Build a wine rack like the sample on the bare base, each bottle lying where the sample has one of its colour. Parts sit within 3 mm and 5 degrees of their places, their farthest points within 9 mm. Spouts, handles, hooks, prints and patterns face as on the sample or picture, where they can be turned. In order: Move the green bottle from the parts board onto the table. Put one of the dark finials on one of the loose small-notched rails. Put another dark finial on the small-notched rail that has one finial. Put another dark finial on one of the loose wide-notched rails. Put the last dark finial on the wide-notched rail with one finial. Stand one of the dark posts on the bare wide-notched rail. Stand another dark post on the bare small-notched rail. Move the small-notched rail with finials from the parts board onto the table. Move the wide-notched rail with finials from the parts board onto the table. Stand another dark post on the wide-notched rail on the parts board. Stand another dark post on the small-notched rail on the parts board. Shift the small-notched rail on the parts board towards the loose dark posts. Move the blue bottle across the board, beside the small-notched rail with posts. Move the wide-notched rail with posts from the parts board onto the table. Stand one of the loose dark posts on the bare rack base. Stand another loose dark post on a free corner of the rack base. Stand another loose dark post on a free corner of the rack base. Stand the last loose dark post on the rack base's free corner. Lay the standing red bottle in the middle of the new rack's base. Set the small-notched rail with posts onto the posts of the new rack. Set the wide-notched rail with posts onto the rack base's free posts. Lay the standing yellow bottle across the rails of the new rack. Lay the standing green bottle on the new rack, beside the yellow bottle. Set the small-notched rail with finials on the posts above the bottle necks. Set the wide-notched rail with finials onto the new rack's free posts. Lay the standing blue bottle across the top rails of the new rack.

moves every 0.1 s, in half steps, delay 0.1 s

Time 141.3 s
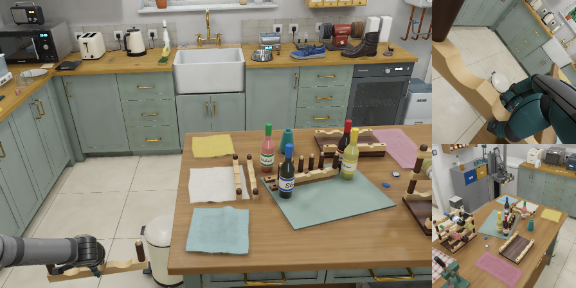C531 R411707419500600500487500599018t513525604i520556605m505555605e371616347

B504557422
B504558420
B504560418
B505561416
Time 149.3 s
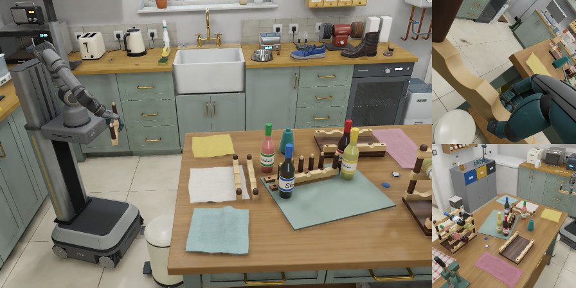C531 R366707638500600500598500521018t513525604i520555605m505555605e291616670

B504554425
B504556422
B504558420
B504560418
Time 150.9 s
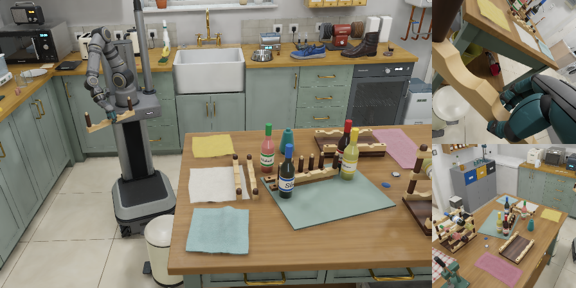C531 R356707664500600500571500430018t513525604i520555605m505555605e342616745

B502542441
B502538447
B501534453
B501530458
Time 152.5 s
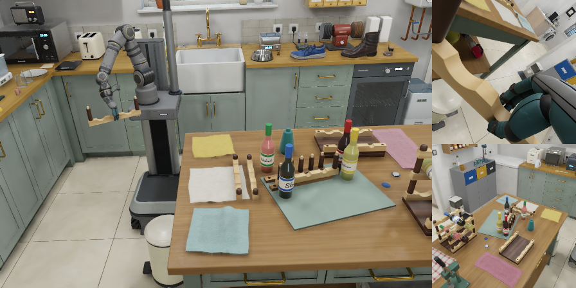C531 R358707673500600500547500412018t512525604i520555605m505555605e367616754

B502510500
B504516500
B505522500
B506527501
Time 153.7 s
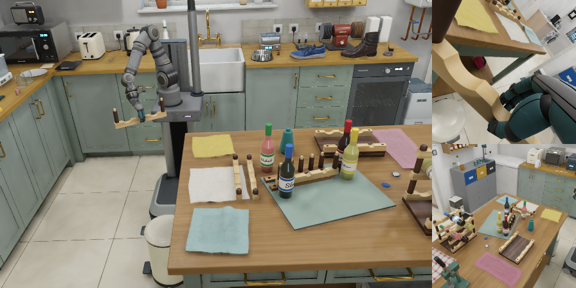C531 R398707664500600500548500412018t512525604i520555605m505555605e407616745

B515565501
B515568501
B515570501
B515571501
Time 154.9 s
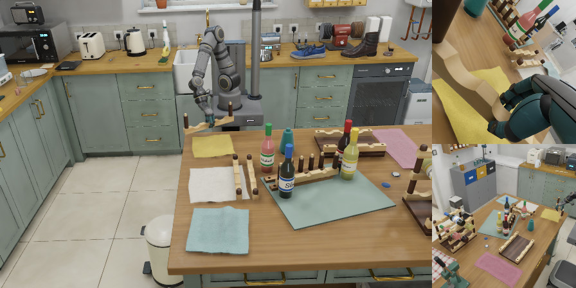C531 R489707644500600500548500413018t512525604i520555605m505555605e497616725

Rt502514496 B513561501
B513558500
B512555500
B511551501
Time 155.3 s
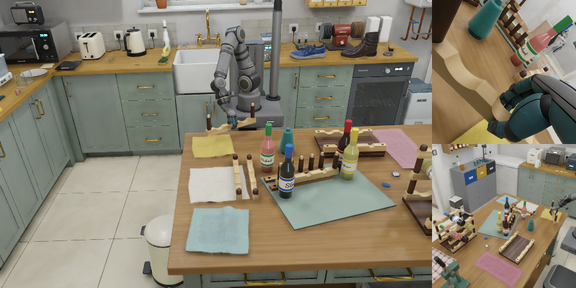C531 R519707638500600500549500413018t513525604i520555605m505555605e530616718

B510546501
B510541501
B508536500
B507531500
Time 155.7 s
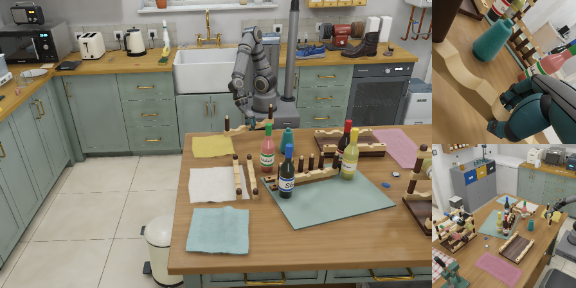C531 R537707634500600500549500413018t513525604i520555605m505555605e544616715

B506526500
B505520501
B503514501
B501508500
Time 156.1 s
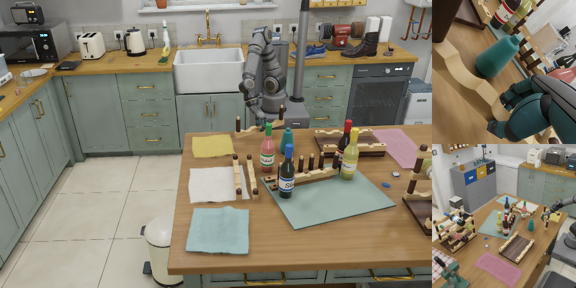C531 R550707631500600500549500413018t513525604i520555605m505555605e557616713

hold
hold
hold
hold
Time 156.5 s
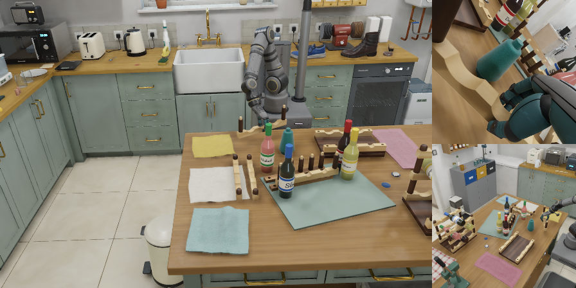C531 R550707631500600500549500413018t513525604i520555605m505555605e558616713

hold
R499512484500498500500
R498528469
R496542455500496500500
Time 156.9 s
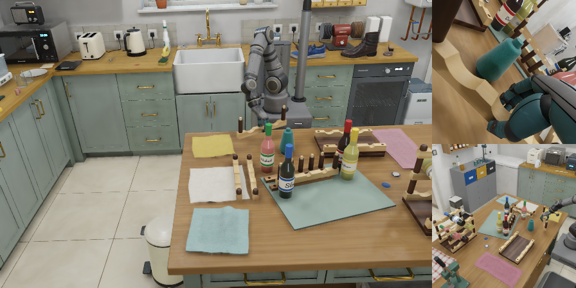C531 R551709629500600500550500413018t513525604i520555605m505555604e556616710

R497548450502496501500
R498552456502496501500
R499554464502496501500
R499552477
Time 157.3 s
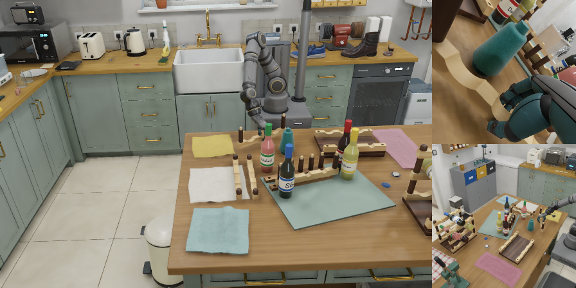C531 R550717622500600501551501414018t513525604i520555605m505555604e547620704

R499546487
R502532494
R501520498
R500512500
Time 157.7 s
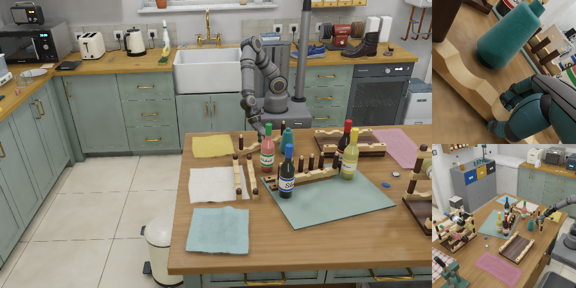C531 R550725620500600501552501415018t513525604i520555605m505555604e540626699

R500510500
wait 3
Rt500507498i500497499m500497499
Rt500501500i500499500m500499500
Rt500499500i500501500m500501500
Rt500499500i500502500m500502500
Rt500498500i500502500m500502500
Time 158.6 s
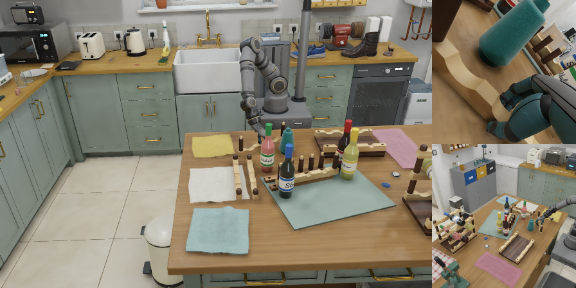C531 R550726620500600501552501415022t513523605i520557605m505557605e539626698

Rt500497500i500503500m500503500
Rt500493500i500506500m500505500
Rt500492500i500506500m500503500
Rt500493500i500506501
Rt500495500
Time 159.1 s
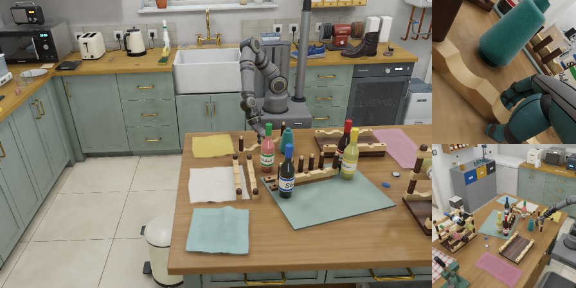C531 R550726620500600501552501415031t513518604i520561605m505561605e539626698

R500486497t500499500i500504501
R500462497t500502500i500504500
R500432497i500500499
R500410500i500496500
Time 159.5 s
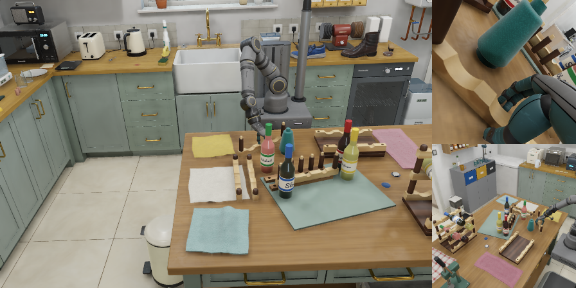C531 R550722620499600501552501415036t513515604i520566606m505561605e543623700

R504400498i500496500
R509396492
R519396481501502498500
R531398471
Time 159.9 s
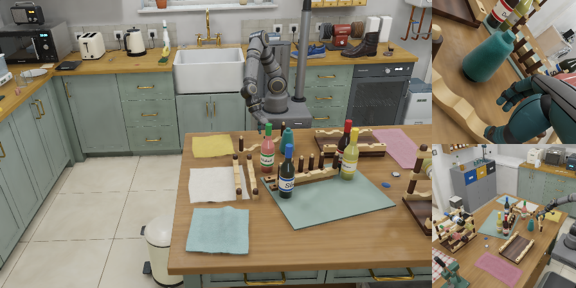C531 R551707620499600501552501415033t513517604i520562605m505561605e552618704

R546408457500504500500
R561420443500504500500
R574436430498504499500
R582450422498504499500
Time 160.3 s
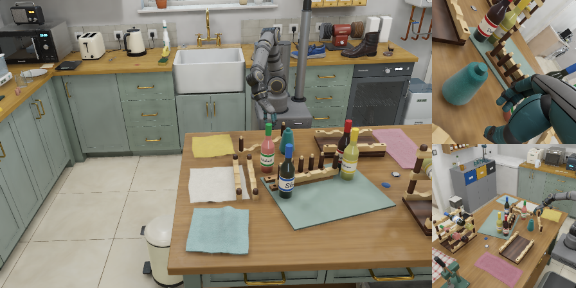C531 R559689612499600501550502413032t513517604i520562605m505561605e565614702

R587464415498504499500
R591474410498506499500
R593484410
R596494409498506499500
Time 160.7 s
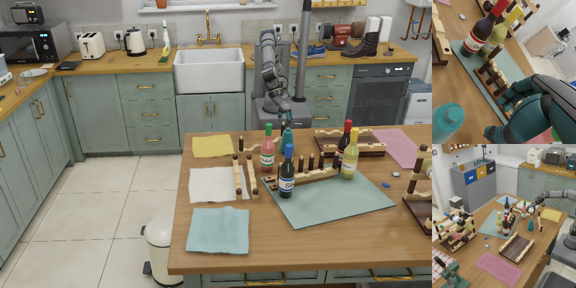C531 R575682598500600501548501412032t513517604i520562605m505561605e560617693

R596504409
R595514411498504499500
R594522413498504499500
R593526414497504500500
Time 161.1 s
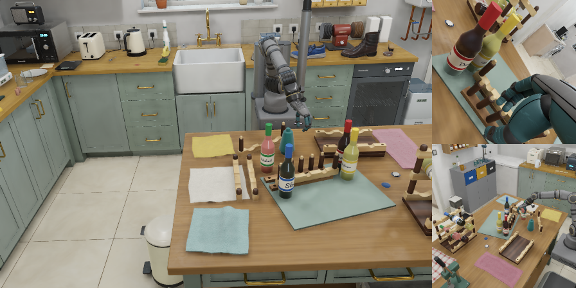C531 R592683582500600501545501411032t513517604i520562605m505561605e562624677

R582538422499504502500
R566556437499504502500
R544568458
R524568478498502499500
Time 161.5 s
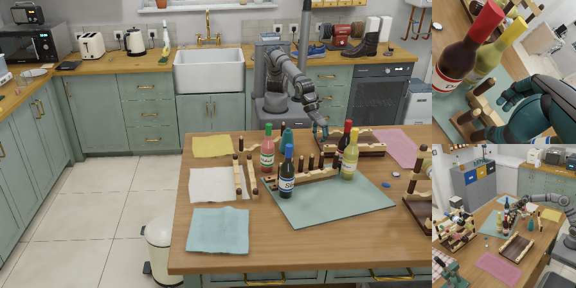C531 R605689570499600501543501410032t513517604i520562605m505561605e567630666

R509554492
R501532498
hold
hold
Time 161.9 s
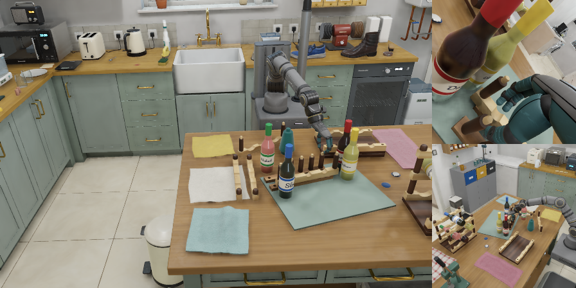C531 R608699568500600500543501410032t513517604i520562605m505561605e569634662

hold
hold
R497516500
R496532502
R496546502
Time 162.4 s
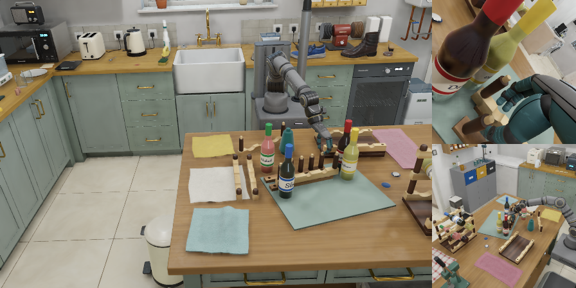C531 R608701568500600500543500410032t513517604i520562605m505561605e569635662

R499550502
R500550500
R500544500
R497530500
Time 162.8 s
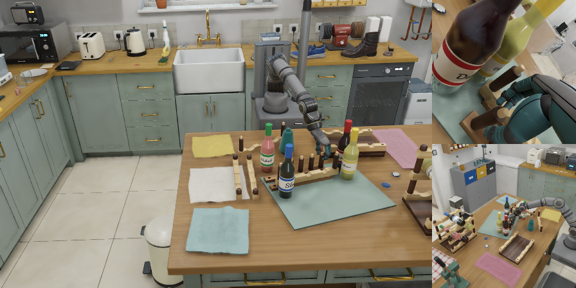C531 R608710568500600500543500410032t513517604i520562605m505561605e569637660

R497514500
hold
Rt500502500i500497500m500498501
Rt500508500i500491500m500493501
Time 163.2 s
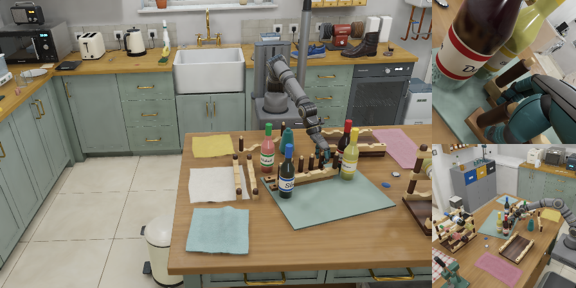C531 R607712568500600500543500410032t513517604i520562605m505561605e569638659

Rt500512500i500488500m500489500
Rt500502500i500499500m500498500
Rt500507498i500497499m500496498
Rt501512496i499494497m500495497
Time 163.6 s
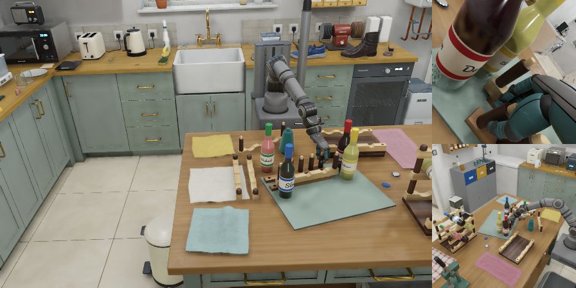C531 R608712568500600500543500410017t513524605i520554606m506554605e569638659

R500496500t501517495i499491497m499492497
R500472503t501514496
R503448510
R517434537m500494498
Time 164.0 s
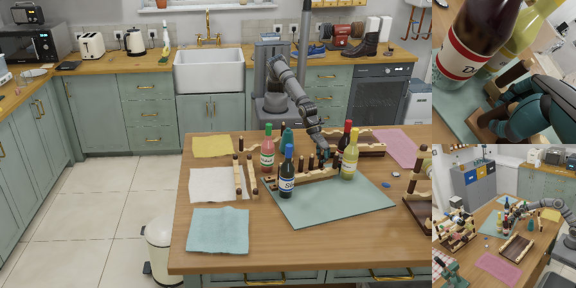C531 R608711568500600500543500410014t512526604i520553605m505552604e569637660

R531434570500498500500t502512496i499493498m500495498
R545440598t501509498i499494499m500497499
R553446611500496500500t501511497m500496499
R555452615t501512496i498492498m500495498
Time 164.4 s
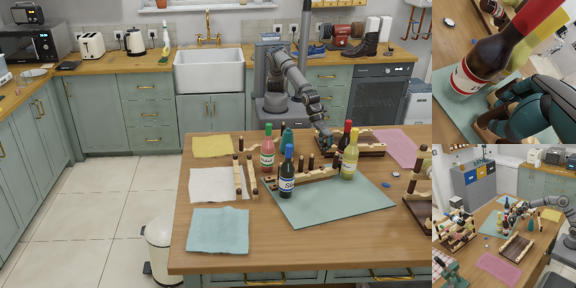C531 R613699580500600499544500410014t513526604i520553605m505552605e571624673

R556454616t502514495i498491497m500494497
R563456613503498500500
R572458608503496500500m500494498
R591466589
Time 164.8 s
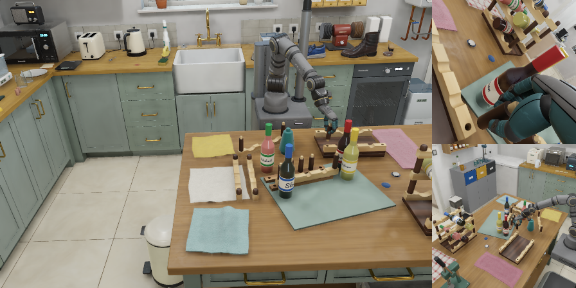C531 R622692598500600499545499411014t513526604i520553605m505552604e575617686

R606474568501496498500
R621486534500496500500
R628496505500496500500e521522434
R629506476501496498500
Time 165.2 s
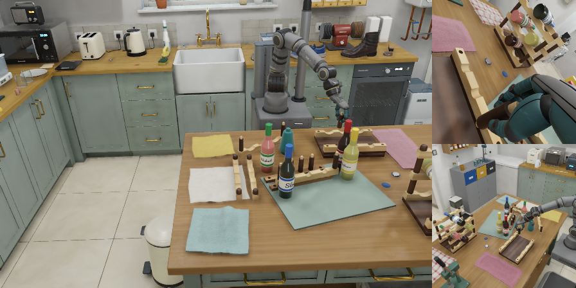C531 R639687611500600500547500412014t513526604i520553605m505552605e580615693

R626514456501496498500
R623520447
R623522444
R619524446498498499500
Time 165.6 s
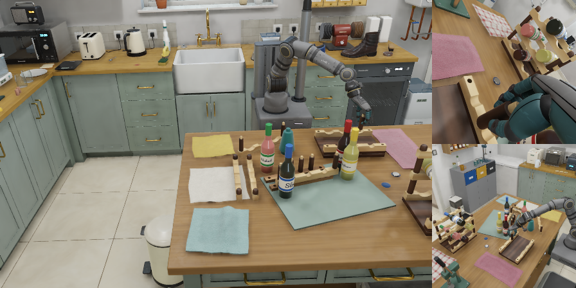C531 R665689605500600501549501413014t513526604i520553605m505552605e592627672

R609526449498496499500
R574538463
R541544478
R513534489
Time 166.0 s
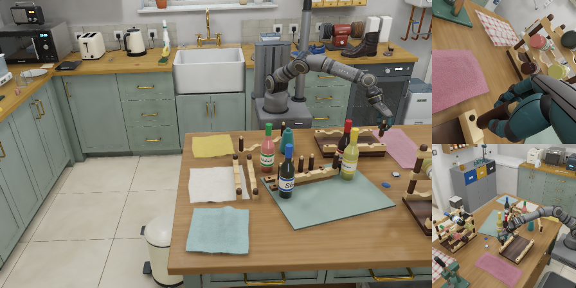C531 R682693598500600501550501413014t513526604i520553605m505552605e603638665

hold
hold
hold
hold
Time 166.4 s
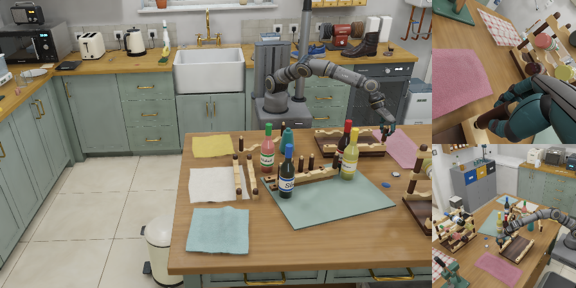C531 R684698597500600500550500414014t513526604i520553605m505552605e605641664

hold
hold
hold
R496498499
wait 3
R497502500497500498500
R497504500495500496500t501514496
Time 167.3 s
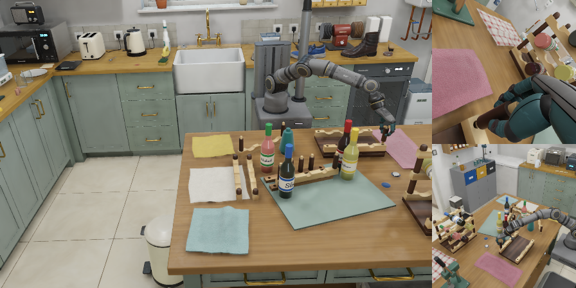C531 R683698596500600500550500414014t513526604i520553605m505552605e605641664

R494504501495500496500
hold
R497506500
R498510499
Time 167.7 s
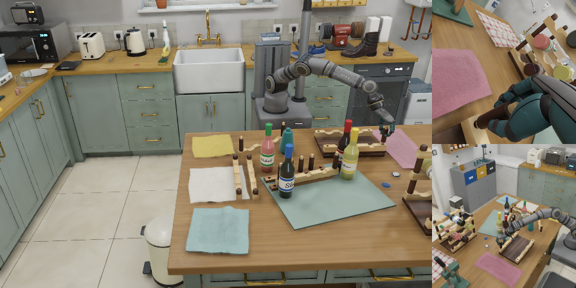C531 R683699596502600498550497414014t512526604i520553605m505552605e604639664

Rt501512496i499493497m500496498
R497504500t500509497i499494498m500497499
hold
hold
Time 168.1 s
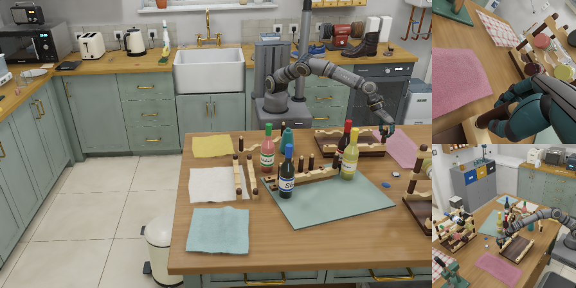C531 R683700596502600498550497414014t512526604i520553605m505552605e604640664

hold
R498508499t502515495i499491497m500494497
R500516500502500501500t502519493i498489496m500492496
R500522500t503519493
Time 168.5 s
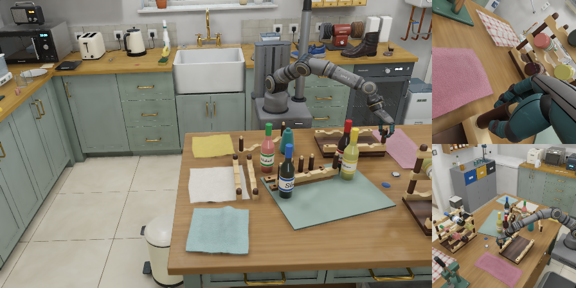C531 R683700596502600497550497414014t512526604i520553605m505552605e604640664

R500524500500500503500t503522491i498487496m500490496
R498528499500500503500t503525490i498486495m500489496
R498528499t504527488i498484494m499488495
hold
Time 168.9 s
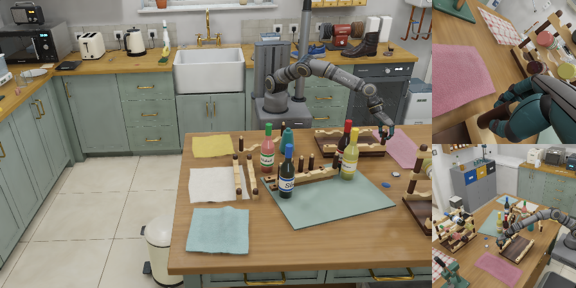C531 R683703596501600497551497414013t512527604i520552605m505552604e605641664

hold
hold
hold
Rt503514496i497492498m501494498
R498514499t500499500i499500500m501500500
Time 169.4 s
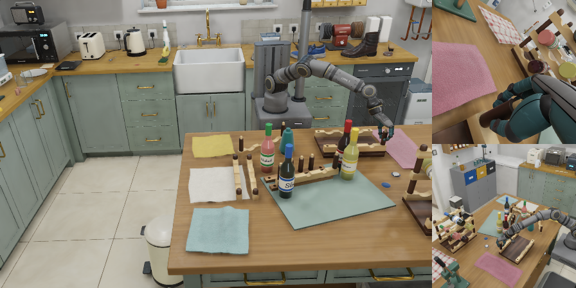C531 R683704597501600497550497414011t511528603i522552605m504551604e605641664

Ri500501500m500501500
R500510500502500501500t500499500i501501500m499502500
Rt500499500i501502500m499503500
Rt500498500i500502500m500503500
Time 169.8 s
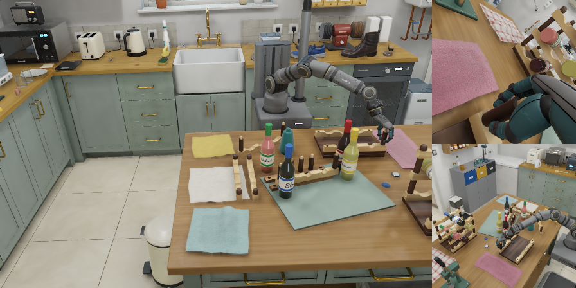C531 R683706596500600498550498414016t511525604i522554605m504553604e605642664

Rt501494500i499505500m501507501
hold
Ri499504500
Rt501498501i499502500m501502500
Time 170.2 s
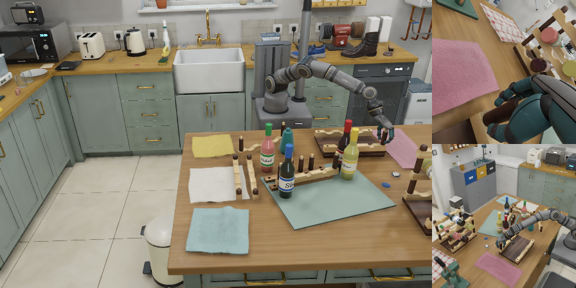C531 R683706597500600498550499414026t511520604i521558605m504559605e606642663

R497482500i499501500
R497456500500502500500
R494428501
R490408500500504500500
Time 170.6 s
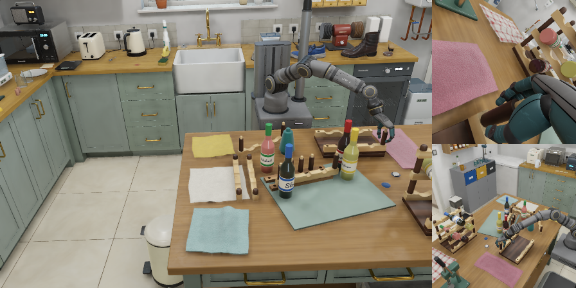C531 R683704597500600498550499414030t512518605i520560605m505561605e605641664

R473400500500506500500t500499500i500501500m500501500
R449404502500510500500
R422420505500514500500e445446527
R398442507500518500500
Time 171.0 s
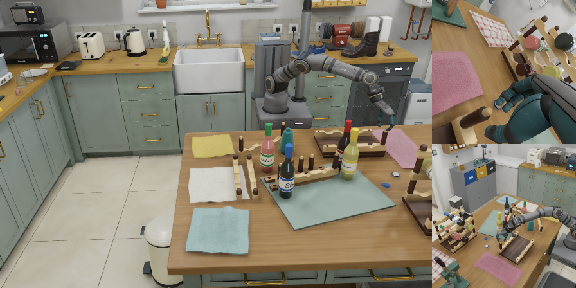C531 R678686597500600498546498411031t512518605i520561605m505562605e600633668

R381462507502520501500
R372474508502522501500
R370482504503522500500
R368490497503524500500
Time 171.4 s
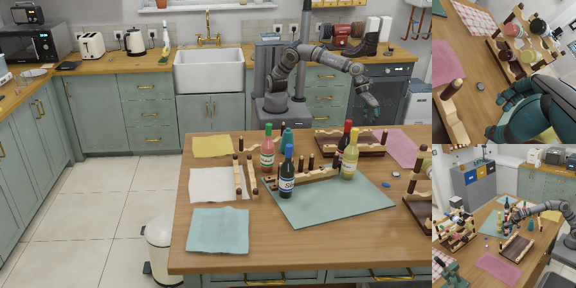C531 R658679598500600498535499406031t512518605i520561605m505562605e588623677

R369498486502524501500
R371504472502524501500
R375512460500524500500
R380520447500524500500
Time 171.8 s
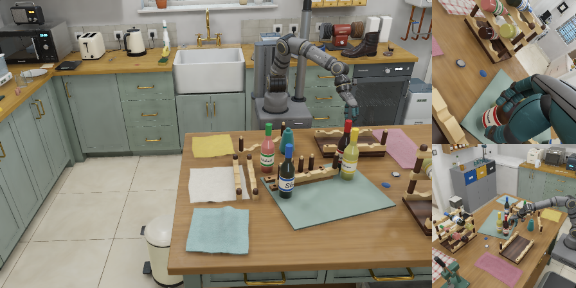C531 R635679595500600499521499402031t512518605i520561605m505562605e581619683

R387528437500522500500
R394536427502522501500
R401540422502522501500
R406542419500520500500
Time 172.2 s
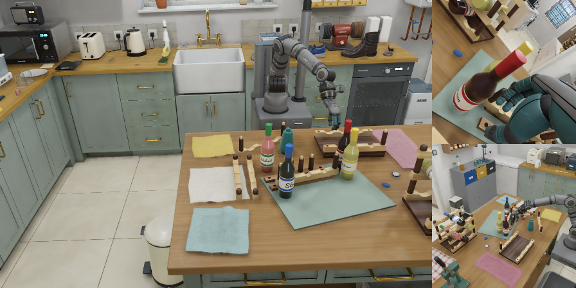C531 R616684583500600500508500400031t512518605i520561605m505562605e578622677

R407544417500520500500
R407544417500520500500
R425548430500518500500
R452554454e485536459
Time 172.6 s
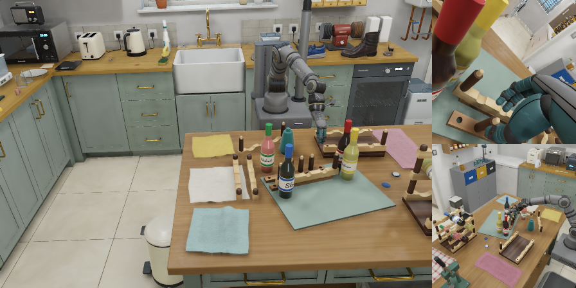C531 R600692569500600501495501400031t512518605i520561605m505562605e575629667

R475550479
hold
hold
hold
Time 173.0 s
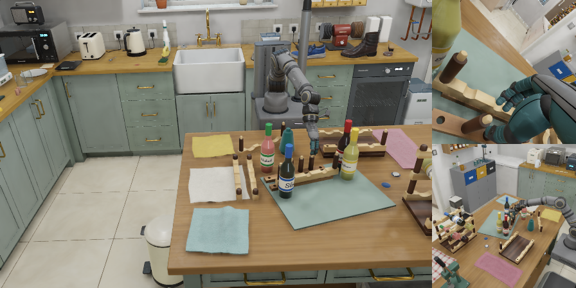C531 R596699564500600500492500400031t512518605i520561605m505562605e574632664

R500500500
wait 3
R500500500500502500500
hold
hold
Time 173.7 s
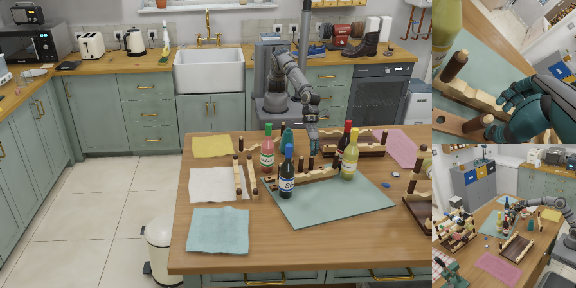C531 R596699564500600500492500400031t512518605i520561605m505562605e574632663

hold
R500516500
R500534500498498499500
R500548500
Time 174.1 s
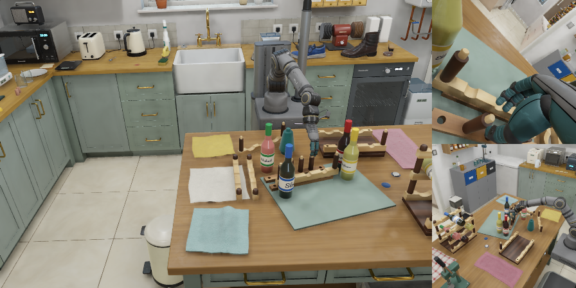C531 R596702564500600500492500400031t512518605i520561605m505562605e575633663

R498552499
R497550500
R500544500
R499530502
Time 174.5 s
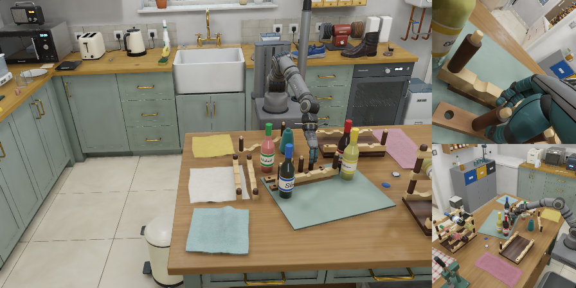C531 R596710564500600499492499400031t512518605i520561605m505562605e575634661

hold
hold
Rt501504500i500497500m500497500
Rt501510500i500492500m500492500
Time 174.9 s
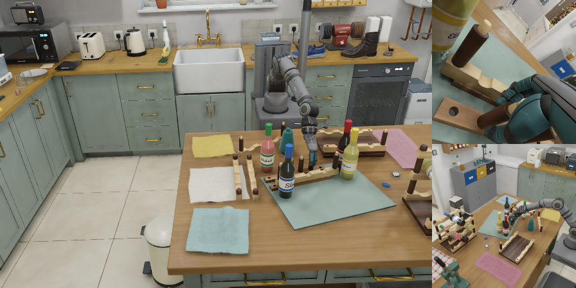C531 R596713564500600500492500400031t512518605i520561605m505562605e576635661

Rt500507500
Rt500506498i499497499m500498499
Rt500502500i500498500m500498500
Rt500499500i499500500m500495500
